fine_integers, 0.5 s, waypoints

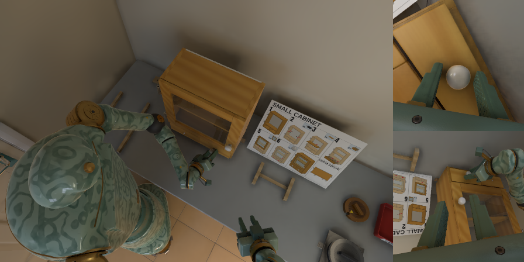R 534 -190 329, 2 66 -75, -100 5 2, 30. L 511 159 55, 69 62 -38, -65 28 -71, 42. Base. Camera 363 -218 1181, 8 41 -91, 98 -20 -1
53431,-19043,32873,-17454,18523,6860,2987,51085,15896,5535,-14152,13654,-956,4249,0,0,0

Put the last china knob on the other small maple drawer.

53436,-19036,32874,-17455,18523,6858,2987,45081,16317,6724,-15734,12358,-2310,4249,-1,1,3
